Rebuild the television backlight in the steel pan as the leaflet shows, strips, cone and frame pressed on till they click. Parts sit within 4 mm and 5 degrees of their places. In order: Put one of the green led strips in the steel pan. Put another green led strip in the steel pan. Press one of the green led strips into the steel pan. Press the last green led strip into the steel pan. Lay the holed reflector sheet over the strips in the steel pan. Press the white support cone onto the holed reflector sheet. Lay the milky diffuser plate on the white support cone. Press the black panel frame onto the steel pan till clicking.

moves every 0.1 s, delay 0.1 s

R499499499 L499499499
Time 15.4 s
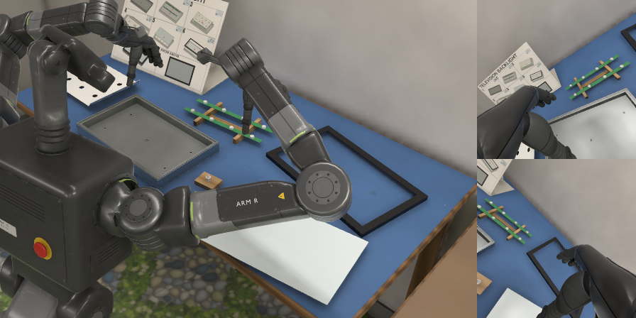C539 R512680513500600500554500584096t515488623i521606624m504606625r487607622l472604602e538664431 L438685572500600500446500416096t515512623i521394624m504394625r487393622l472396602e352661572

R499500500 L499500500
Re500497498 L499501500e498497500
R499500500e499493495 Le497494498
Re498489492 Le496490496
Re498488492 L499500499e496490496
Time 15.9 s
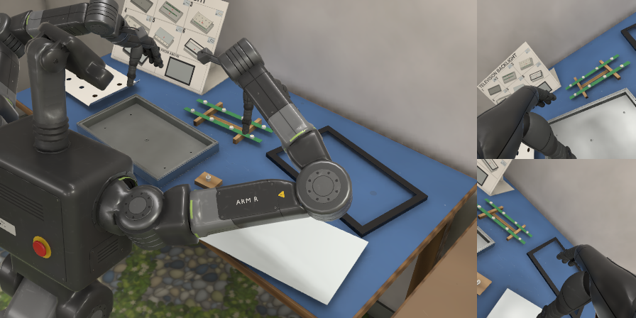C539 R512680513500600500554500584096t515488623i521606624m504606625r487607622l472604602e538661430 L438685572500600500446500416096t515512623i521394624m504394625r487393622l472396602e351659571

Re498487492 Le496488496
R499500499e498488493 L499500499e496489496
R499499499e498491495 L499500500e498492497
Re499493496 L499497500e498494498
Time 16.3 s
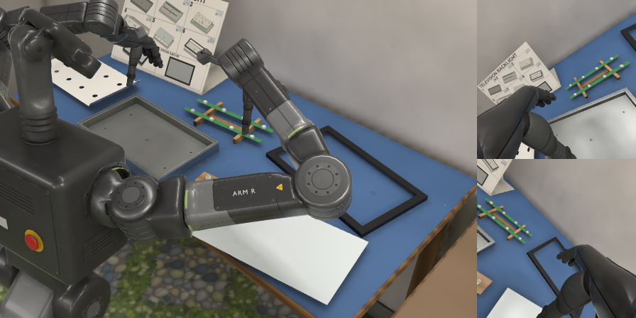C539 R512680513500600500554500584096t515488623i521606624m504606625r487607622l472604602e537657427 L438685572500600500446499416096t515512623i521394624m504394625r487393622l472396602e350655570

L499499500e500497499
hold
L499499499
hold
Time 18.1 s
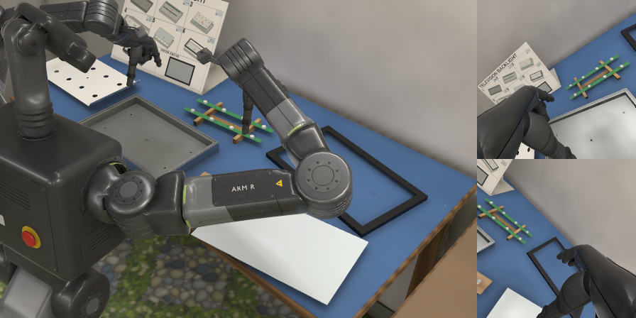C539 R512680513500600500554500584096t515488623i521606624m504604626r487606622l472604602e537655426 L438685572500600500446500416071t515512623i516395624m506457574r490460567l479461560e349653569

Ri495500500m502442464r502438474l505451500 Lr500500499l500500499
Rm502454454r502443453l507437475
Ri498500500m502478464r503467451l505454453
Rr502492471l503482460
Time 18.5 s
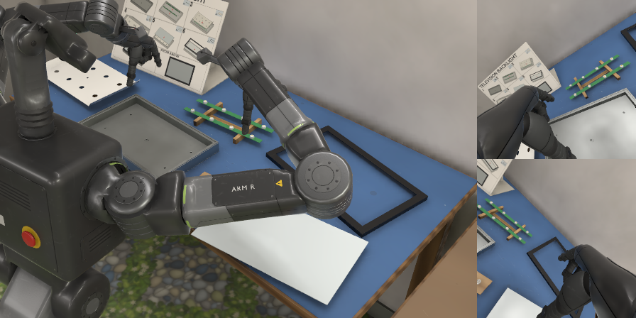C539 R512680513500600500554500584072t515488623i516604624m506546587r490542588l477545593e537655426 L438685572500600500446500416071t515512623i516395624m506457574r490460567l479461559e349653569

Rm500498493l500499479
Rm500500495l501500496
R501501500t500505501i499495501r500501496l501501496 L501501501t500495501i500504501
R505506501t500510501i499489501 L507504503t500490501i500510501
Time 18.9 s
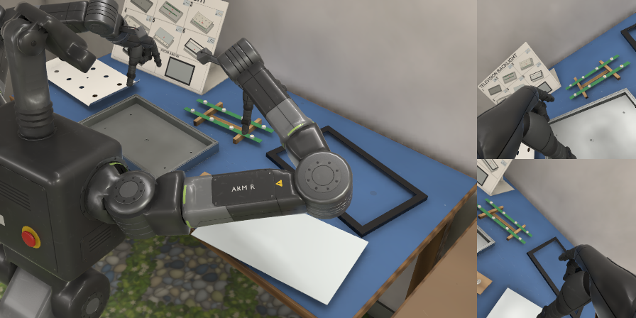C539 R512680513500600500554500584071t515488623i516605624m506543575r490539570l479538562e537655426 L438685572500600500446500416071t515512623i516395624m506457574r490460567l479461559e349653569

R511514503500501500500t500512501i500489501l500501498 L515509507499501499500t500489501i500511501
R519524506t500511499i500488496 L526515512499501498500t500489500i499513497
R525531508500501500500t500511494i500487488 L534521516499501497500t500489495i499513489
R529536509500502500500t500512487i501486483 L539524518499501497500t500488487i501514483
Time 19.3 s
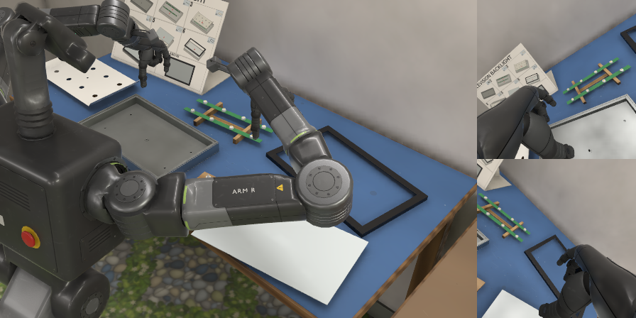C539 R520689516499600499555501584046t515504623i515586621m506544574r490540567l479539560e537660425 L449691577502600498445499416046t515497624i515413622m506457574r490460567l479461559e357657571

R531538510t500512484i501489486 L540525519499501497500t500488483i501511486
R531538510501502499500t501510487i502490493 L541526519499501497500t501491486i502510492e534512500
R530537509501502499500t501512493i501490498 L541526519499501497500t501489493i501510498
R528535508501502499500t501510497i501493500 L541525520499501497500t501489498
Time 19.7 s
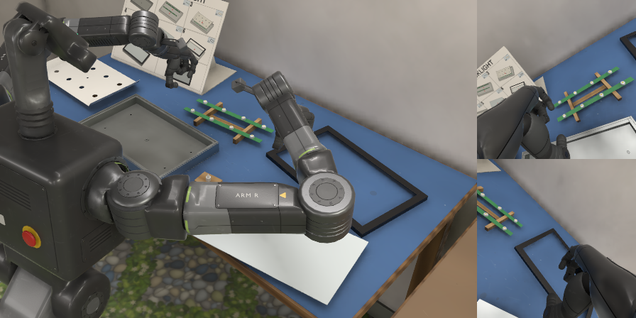C539 R531704520500600499557501582027t516516608i517574608m506544574r490540567l479539560e538665423 L464701584504600496444499417028t516484608i517426608m506457574r490460567l479461559e367661571

R523529507t501510499i500495500 L541526520499501497500t501489499i500505500
R516520506t500502500i500499500r500500499 L542526520499501496500t500496500i500501500
R509511503t500503499i501492497m500500498r500500498l500500498 L541526520499501496500t500497498i501507497m500500498r500500498l500500499
R502503501500501500500t500496500i500498500m500500501r500500499l500499500 L541525520499501496500t500504500i501503500m500499500r500500499l500500501
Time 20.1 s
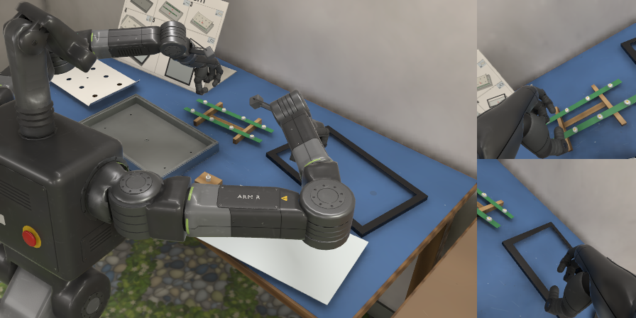C539 R541715523500600500558500582014t517526606i517567607m506543573r490540566l479539559e538670424 L484714594508599493443499418014t517474606i517433607m506457574r490460566l479461559e386670568

R499499500t500502500m500500501l500500501 L535527517t500499500i500502501m500500501
Rt500504499i500497499m500500501l500500501 L526533513500500497500t500497500i500502500m500500501l500500501e532516486
Rt501513496i502489495m500500497r500500497l500501498 L515532508500500498500t501488496i502510495m500500498r500499498l500500497
Rt501501500i500500501m500501500r500500501l501500500 L506524504t501498500i500499500m500499500r500500501l500500499
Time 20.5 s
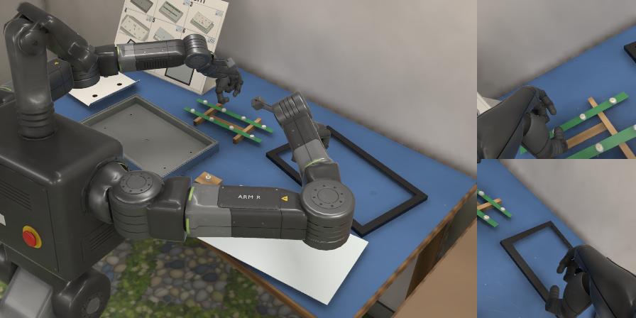C539 R541716523500600500558500581007t517530605i518562605m506543573r490540565l479539559e538670424 L496727600510599491442499419008t517470605i518438606m506457573r490460565l479461559e399677562

Ri499504502m500500501 L501515500m500500501
Rl500500501 Lm500500502l500500502
Rm500500501 Ll500500501
hold
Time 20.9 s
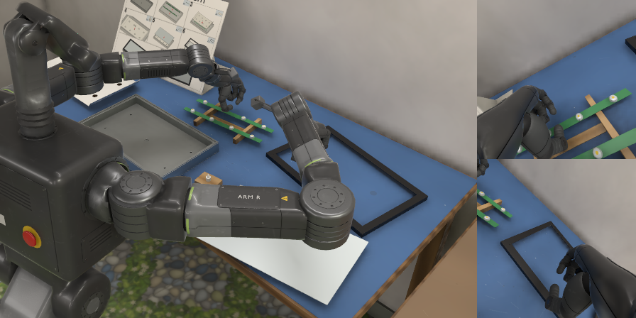C539 R541715523500600500558500581011t518528606i517566608m506543574r490540566l479539559e538670424 L496732600511599492442500419010t518471606i518434608m506457574r490460566l479461560e400679562

L499499500
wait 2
R498498500 L498498499
R497497499 L497498499
hold
L498498500
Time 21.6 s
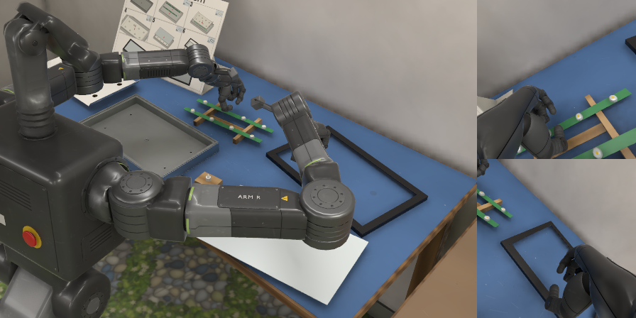C539 R541715523500600500558500581011t518528606i517566608m506543574r490540566l479539559e538670424 L496731600511599492442500419011t518471606i518434608m506456574r490460566l479461560e400679562

hold
hold
L499503499
L499508499
L499513499
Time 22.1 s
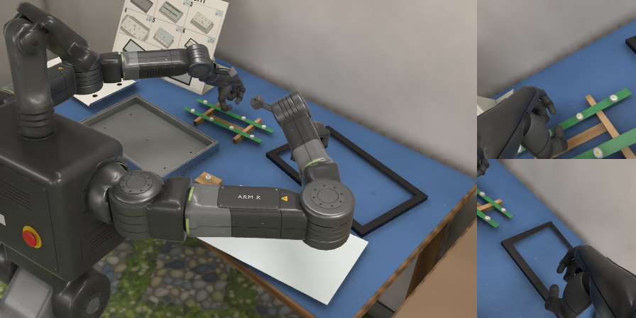C539 R541715523500600500558500581011t518528606i517566608m506543574r490540566l479539559e538670424 L496732600511599492442500419011t518471606i518434608m506456574r490460566l479461560e400680562

L499515500
L498513500
L498510499
R499498500
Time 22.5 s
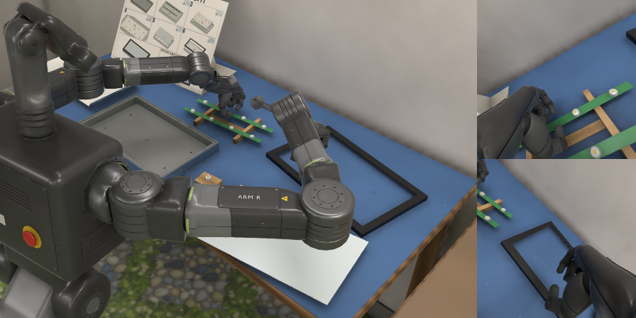C539 R541715523500600500558500581011t518528606i517566608m506543574r490540566l479539559e538670424 L496738600511599492442500419011t518471606i518434608m506456574r490460566l479461560e400683561

L499501499
hold
Lt499495500i500505500
hold
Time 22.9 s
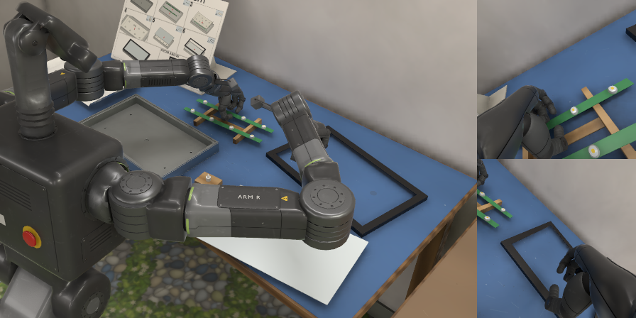C539 R541715523500600500558500581011t518528606i517566608m506543574r490540566l479539559e538670424 L496740600511599492442500419010t518471606i518435608m506456574r490460566l479461560e400683561

Lt500496500
Li501505500
Li501505500
Lt500499500i501505500
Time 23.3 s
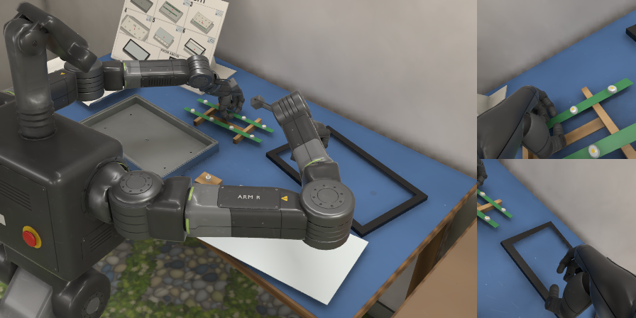C539 R541715523500600500558500581011t518528606i517566608m506543574r490540566l479539559e538670424 L496739600511599492442500419003t518467606i518440608m506457574r490460566l479461560e400683561

Lt500501499i500501499m500500499r500500499
Lt500499498i500501498m500500497r500500497l500500497
Ll501500497
Lt500496499i500503499m500500497r500500497
Lm500500497r500500497l501499498
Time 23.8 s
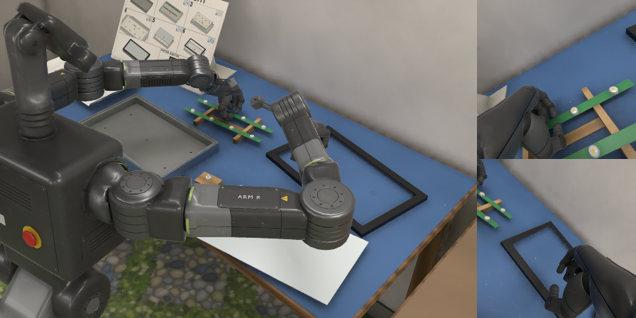C539 R541715523500600500558500581011t518528606i517566608m506543574r490540566l479539559e538670424 L496739600511599492442500419003t518467605i518441607m506456572r490460564l479461557e400683561

Lm500500497l500500498
Lm500500497r500500497l500500498
R498499501 L499498500m500500497r500499498l500499498
R494499505 L499492500
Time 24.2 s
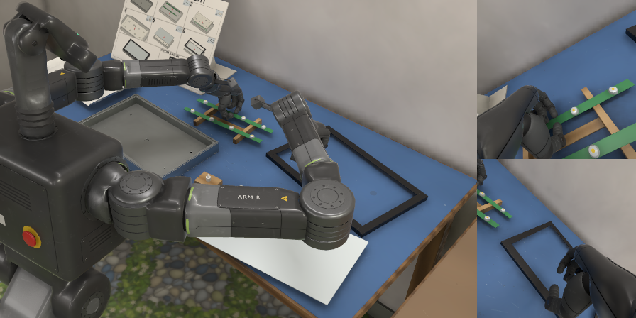C539 R541715523500600500558500581011t518528606i517566608m506543574r490540566l479539559e538670424 L496739600511599492442500419002t517466606i518441608m506456568r491460561l479461555e401683561

R489500511501500500500 L498483500
R482501521501500501500e501497522 L495469500t501497499i501503499r499499499
R475501529501500501500 L489460501e488479509
R470501536501500501500 L474461503501501500500e474479515
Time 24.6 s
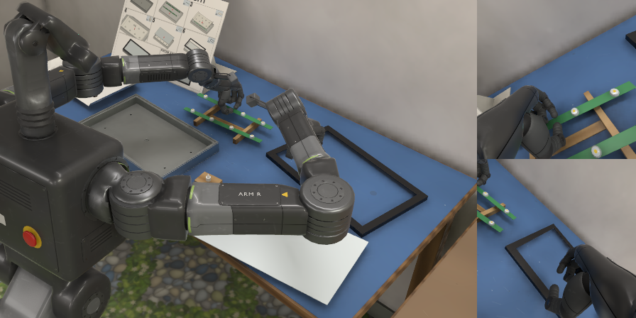C539 R537716527499600501558500581011t518528606i517566608m506543574r490540566l479539559e538669429 L496733600511599492442500419002t517466606i518442608m506456566r490459560l479459554e399680562

R467502539502501502500 L459470505501501501500e462484518
R466503540502501502500 L449482506501501502500e453491517
R466502540502500501500 L446491506501500502500e450495514
R466503540502500502500 L444495506501500502500e448497510
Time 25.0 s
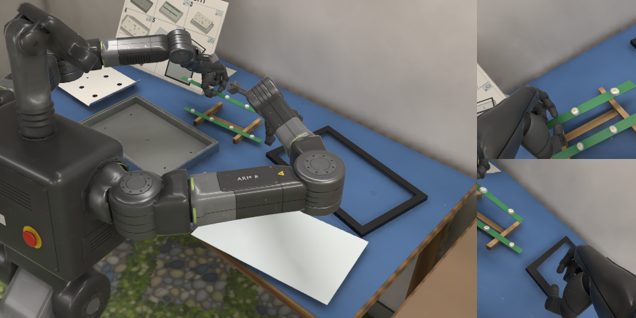C539 R524717543496600502559500581011t518528606i517566608m506543574r490540566l479539559e536669446 L481721602510599494441501419002t518466606i519442608m506456566r490459559l479459554e384673569

R466503540502501502500 L443496506501501502500e449498507
R467502540502501502500 L443495506501501502500
R466503540502500502500 L444496506501501503500
R467503540502500502500 L445495506
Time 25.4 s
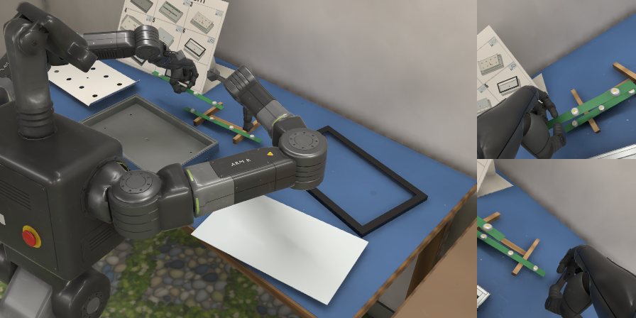C539 R508719563493600505560501580011t518528606i517566608m506543574r490540566l479539559e528671469 L455719605507600496441501419002t518466606i519442608m506456566r490459559l479459554e356672572

R467503540 L445496506501500502500
R467503539502501501500 L445496506501500502500e453496491
R469505537503501502500 L446496506501501503500e457495489
R476514529 L446495506e457496486
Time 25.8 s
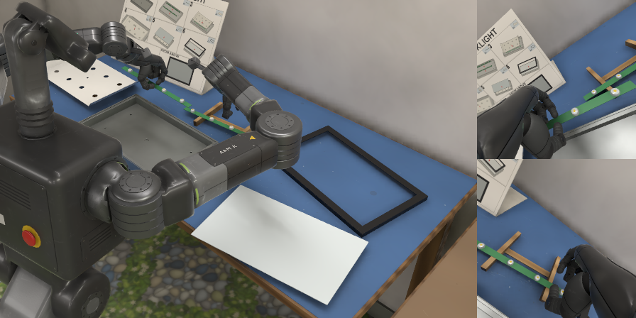C539 R494721580491599506560500580011t518528606i517566608m506543574r490540566l479539559e516673486 L432717607504600498440501420002t518466606i519442608m506456566r490459559l479459554e336671568

R484523520 L447495505501500502500
R492524510 L450495504501500502500
R498519502501500500500 L454495504501501502500
R501509498 L465496503
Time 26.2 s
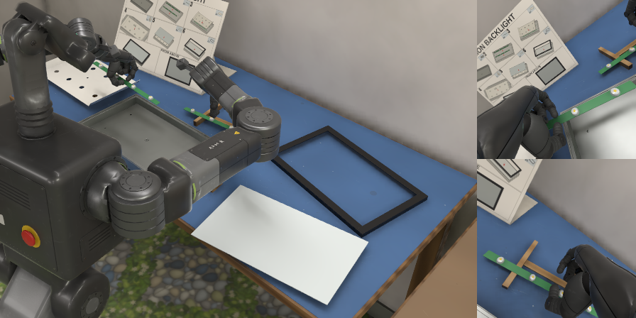C539 R488730588490599508560500580011t518528606i517566608m506543574r490540566l479539559e511677491 L410716610502600499440501420002t518466606i519442608m506456566r490459559l479459554e319671560

R501502498 L478497501500500501500
L490498500500500501500
hold
hold
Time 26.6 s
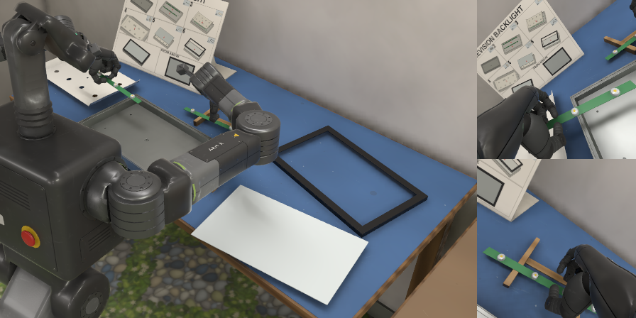C539 R488731587490599508560500580011t518528606i517566608m506543574r490540566l479539559e511678491 L402715611501600500440500420002t518466606i519442608m506456566r490459559l479459554e315671557

hold
hold
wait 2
R502499498 L501498498
L502498498t501496498i500503499
